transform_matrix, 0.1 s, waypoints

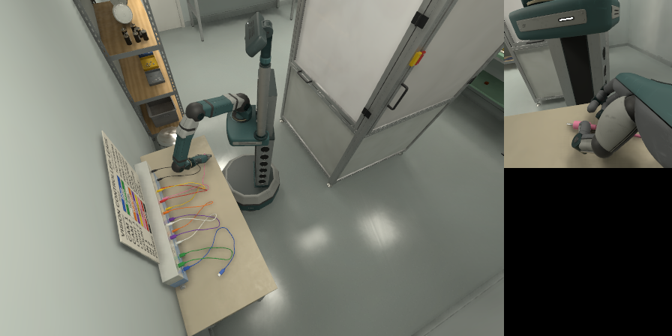R 314 189 21, -4 -75 -66, -100 1 4, 9, tips 17 30 105, 18 64 106, 6 44 74. Base. Camera 31 1108 1283, -2 -54 -84, -100 3 1
matrix: 0.022 -0.999 -0.037 0.314 -0.657 0.014 -0.754 0.189 0.754 0.041 -0.656 0.021; gripper: 0.009; thumb: 0.017 0.030 0.105; index: 0.018 0.064 0.106; middle: 0.006 0.044 0.074
base: 0.000 0.000 0.000

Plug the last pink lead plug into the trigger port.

matrix: 0.027 -0.999 -0.048 0.314 -0.658 0.018 -0.753 0.183 0.753 0.051 -0.656 0.000; gripper: 0.011; thumb: 0.017 0.028 0.106; index: 0.017 0.065 0.107; middle: 0.007 0.044 0.074
